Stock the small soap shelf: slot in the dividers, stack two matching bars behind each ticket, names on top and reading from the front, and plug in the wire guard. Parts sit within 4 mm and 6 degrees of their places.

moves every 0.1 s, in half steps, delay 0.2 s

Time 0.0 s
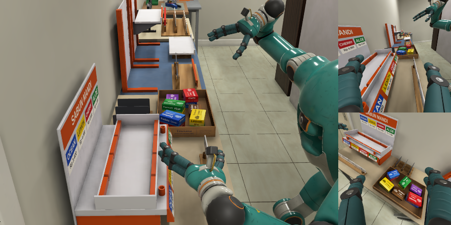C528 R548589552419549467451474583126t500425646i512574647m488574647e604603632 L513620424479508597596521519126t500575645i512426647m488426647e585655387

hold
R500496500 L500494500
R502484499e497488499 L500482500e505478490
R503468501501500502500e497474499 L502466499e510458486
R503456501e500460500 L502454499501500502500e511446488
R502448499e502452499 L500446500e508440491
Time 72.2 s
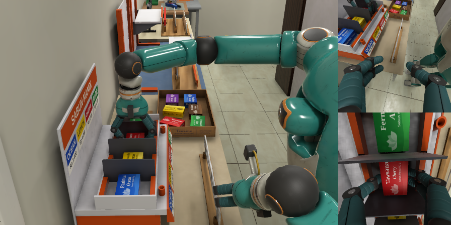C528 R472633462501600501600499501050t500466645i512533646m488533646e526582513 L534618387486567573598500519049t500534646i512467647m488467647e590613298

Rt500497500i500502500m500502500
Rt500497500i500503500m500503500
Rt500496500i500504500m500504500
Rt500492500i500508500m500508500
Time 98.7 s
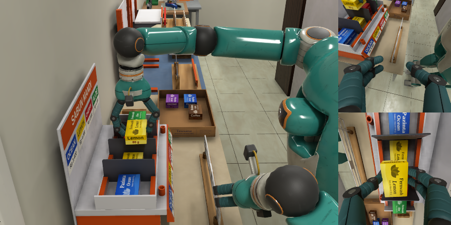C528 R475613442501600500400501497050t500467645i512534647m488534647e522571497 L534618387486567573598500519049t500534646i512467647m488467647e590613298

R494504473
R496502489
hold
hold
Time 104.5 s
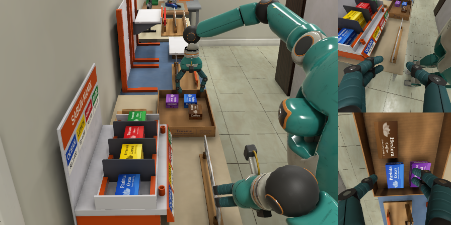C528 R521647587500600500400500501075t500453645i512546647m488546647e588563567 L534618387486566573598500519049t500534646i512467647m488467647e590613297

R504504513
hold
hold
hold
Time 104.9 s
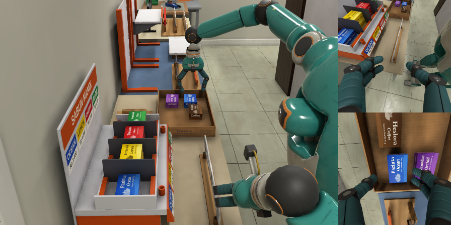C528 R522648591500600500400500501075t500453645i512546647m488546647e588564567 L534618387486567573598500519049t500534646i512467647m488467647e590613297

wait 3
R499508498
R497518499
R497526499499500498500
R497530499
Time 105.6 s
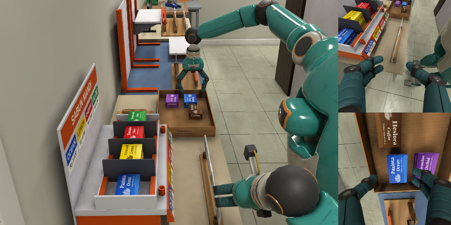C528 R522650591500600500400500501075t500453645i512546647m488546647e588565568 L534618387486567573598500519049t500534646i512467647m488467647e590613297

R499530498
R500528500
R500522500
R500518500t500504500i500496500m500496500
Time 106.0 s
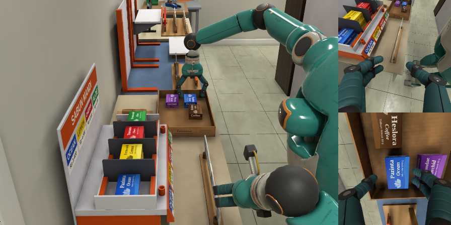C528 R522656590501600500400501501075t500453645i512546647m488546647e586569568 L534618387486567573598500519049t500534646i512467647m488467647e590613297

R500510500t500512500i500488500m500489500
R500506500t500512500i500488500m500488500
Rt500512500i500488500m500488500
Rt500499500i500501500m500501500
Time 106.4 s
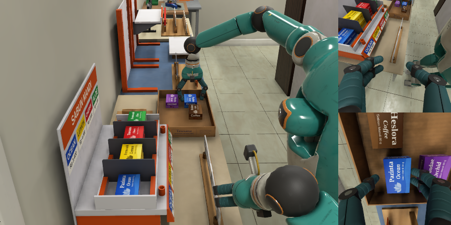C528 R521659591501600500400501501058t500462646i512537647m488538647e586570568 L534618387486567573598500519049t500534646i512467647m488467647e590613297

Rt500500499i500501499m500501499
Rt500504499i500498499m500498499
Rt500511499i500492499m500492499
Rt500509499
R500498500i500492499m500492499
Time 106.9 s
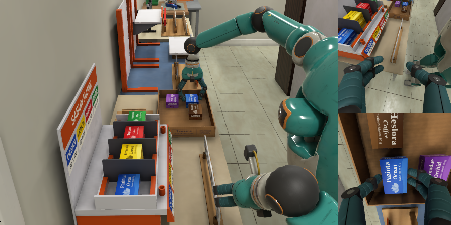C528 R522659591501600500400501501052t500465645i512535646m488535646e586570568 L534618387486567573598500519049t500534646i512467647m488467647e590613297

R500486500t500508498
R499468498
R496450495500498500500t500509498
R496440489500494500500
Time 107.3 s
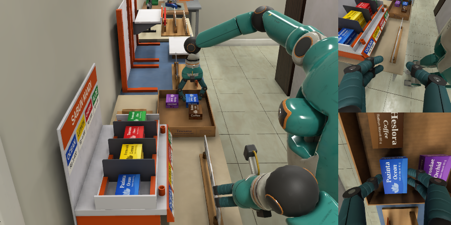C528 R522657591501600500400501501050t500466645i512534646m488534647e586568568 L534618387486567573598500519049t500534646i512467647m488467647e590613297

R490438469500484500500
R483440447498472501500
R478448421498460501500
R472456402500452500500
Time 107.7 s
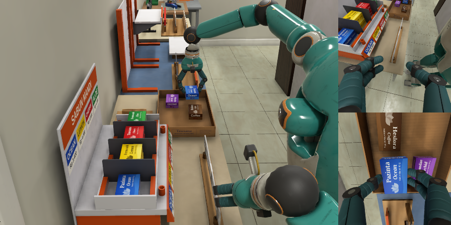C528 R520645586500600500400500492050t500466645i512534646m488534647e589562567 L534618387486567573598500519049t500534646i512467647m488467647e590613297

R471462392500446500500
R467464389497444499500e480500496
R467464387497442499500
R466464385498442501500
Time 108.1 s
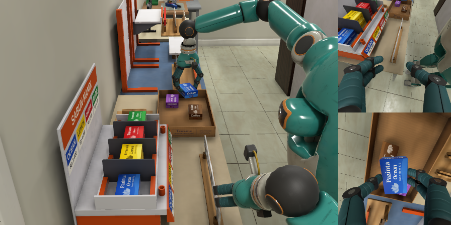C528 R514635564500600500410500456050t500466645i512534646m488534647e586560566 L534618387486567573598500519049t500534646i512467647m488467647e590613297

R469466386498442501500
R469466386498442501500
R469466386498442501500
R469464386500442500500
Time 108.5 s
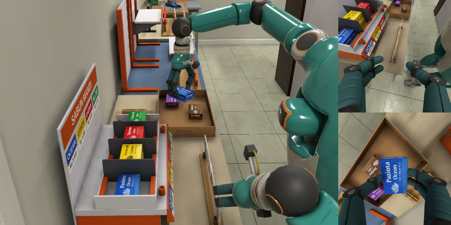C528 R508628540500600500437500422050t500466645i512534646m488534647e576565564 L534618387486567573598500519049t500534646i512467647m488467647e590613297

R467464387500444500500
R469464386497444499500e417516455
R469466386497442499500e416508446
R469466386498442501500
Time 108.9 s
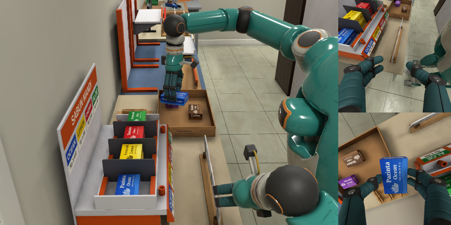C528 R501620515500600500476500403050t500466645i512534646m488534647e559570557 L534618387486567573598500519049t500534646i512467647m488467647e590613297

R469472386498444501500
R468476384498442501500
R468484382498442501500e430488417
R468490382499442503500e437478413
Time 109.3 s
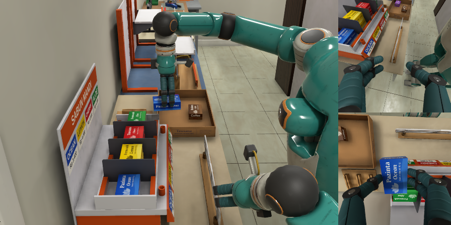C528 R494613490501600499519499402050t500466645i512534646m488534647e542572542 L534618387486567573598500519049t500534646i512467647m488467647e590613297

R468494382499440503500e442486407
R468502382500440500500
R468500382498440501500
R468498382499440503500
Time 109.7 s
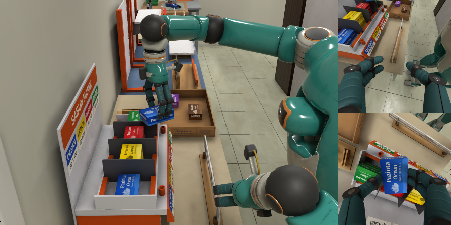C528 R487611465501600500560499420050t500466645i512534646m488534647e528569521 L534619387486567573598500519049t500534646i512467647m488467647e590613298

R468500382499440503500
R469500382499440503500
R469504386499442503500
R471506392499446503500
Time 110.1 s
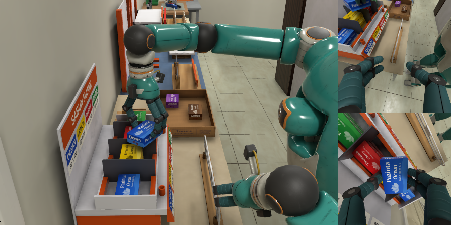C528 R480611439501600500589499454050t500466645i512534646m488534647e522569495 L534618387486567573598500519049t500534646i512467647m488467647e590613298

R476506409498454501500
R480506431499464503500
R486508454499476503500
R490506474499486503500
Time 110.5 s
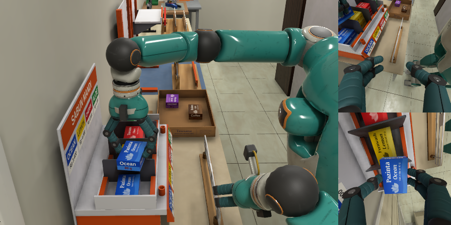C528 R475612417501600500599499490050t500466645i512534646m488534647e523567471 L534618387486567573598500519049t500534646i512467647m488467647e590613298

R495502489
R499500496500498500500
hold
hold
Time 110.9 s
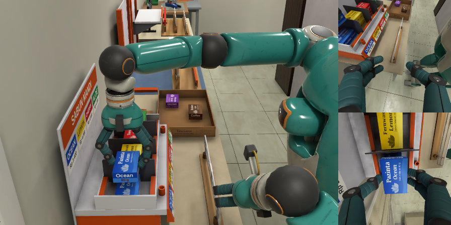C528 R473613412500600500600500499050t500466645i512534646m488534647e525567465 L534618387486567573598500519049t500534646i512467647m488467647e590613298

hold
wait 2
R497500503501500502500
R495502506499500503500
R498510507499500503500
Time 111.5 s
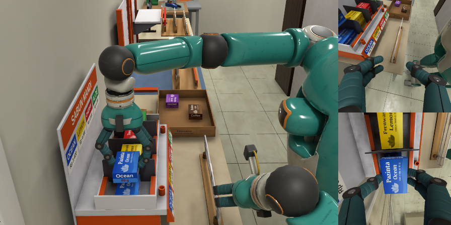C528 R473613412500600500600500500050t500466645i512534646m488534647e525567465 L534618387486567573598500519049t500534646i512467647m488467647e590613298

R498520507
R499532504
R498538501
R500536500e498514507
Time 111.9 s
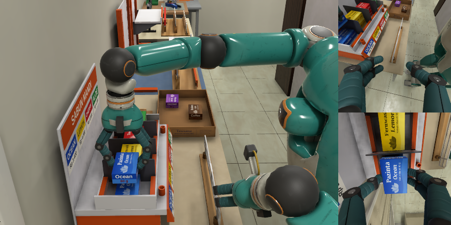C528 R472617414499600499600501500050t500466645i512534646m488534647e524570468 L534618387486567573598500519049t500534646i512467647m488467647e590613298

R502532499e498512507
R500524500e499510504
R500514500t500507499i500494499m500494499e501508502
R500504500t500502500i500498500m500498500e501502502
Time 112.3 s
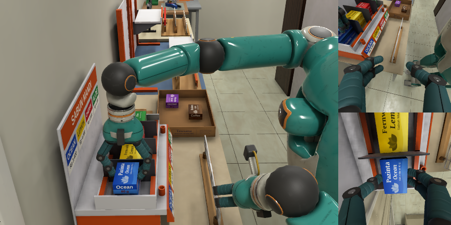C528 R472624414499600499600501500050t500466645i512534646m488534647e524573469 L534618387486567573598500519049t500534646i512467647m488467647e590613297

R500498500t500499500i500501500m500501500e501498502
Rt500498500i500502500m500502500e500498500
R500498500t500497500i500504500m500504500
Rt500496500i500505500m500505500
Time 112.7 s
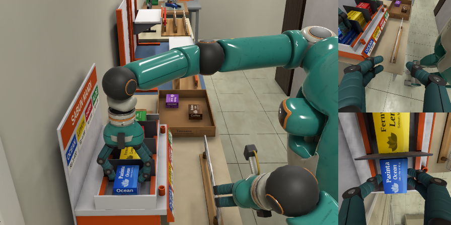C528 R472625413499600499600501500053t500464645i512535646m488535647e523573469 L534619387486567573598500519049t500534646i512467647m488467647e590613297

Rt500491500i500508500m500508500
hold
hold
R501496502 Lt500499500i500501500m500501500
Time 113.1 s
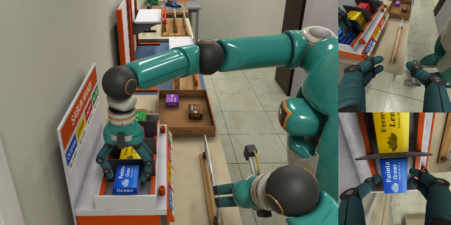C528 R472625413499600499600501500068t500457645i512542646m488542647e524573469 L534618387486567573598500519049t500534646i512467647m488467647e590613297

R505478509499500503500 Lt500490500i500510500m500510500
R508460520497504503500 Lt500496499i500503499m500503499
R517450541495508504500 Lt500487497i500510498m500510498
R527452561493512504500t500496500i500504500m500504500 Lt500495500i500505500m500505500
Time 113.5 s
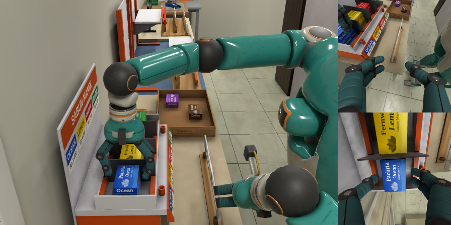C528 R473620416497600498600503499071t500455645i512543646m488544647e523571474 L534618387486566573598500519038t500528646i512473647m488473647e590613297

R539464584491516505500t500488500i500513500m500512500 Lt500491498i500507499m500507499
R545478597489520505500t500481500i500520500m500520500 L499500504498500501500t500500501i500501501m500501501
R548488608487522506500t500475500i500525500m500525500 L499504523496502501500t500494499i500505499m500505499
R552494612487522504500t500481500i500515500m500516500e541510644 L495510545496504499500t500503502i500499501m500499501
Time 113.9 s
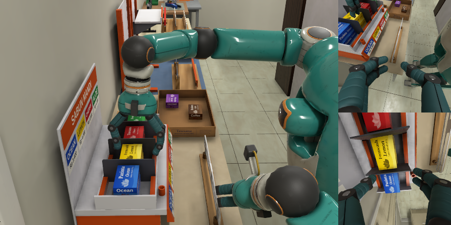C528 R481612432492599492599507487093t500444646i512555647m488554647e522570500 L534619387486567573598500519025t500520644i512479646m488479646e590613298

R553498616487522504500i500511500m500511500 L492514569495506497500
R552498614485522505500t500496500m500504500 L491516585494506500500t500504501
R553502616485524505500 L491520593492508500500i500499500m500499500
R553498616485522505500 L490520597492508500500
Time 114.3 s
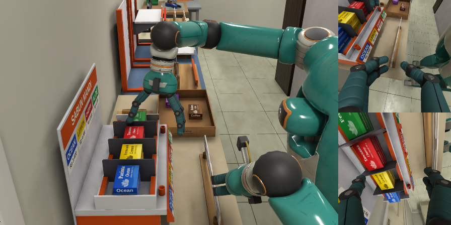C528 R492612456485597484595510469126t500425646i512574647m488574647e534573531 L533621401489569571599500515027t500523646i512478647m488478647e576614303

R552498614486522502500 L489520600492508500500
R550498614484522503500e627470599 L491520599494508500500
R550498614484522503500e645452589 L492520595493508498500
R550498614484522503500 L493518590493508498500
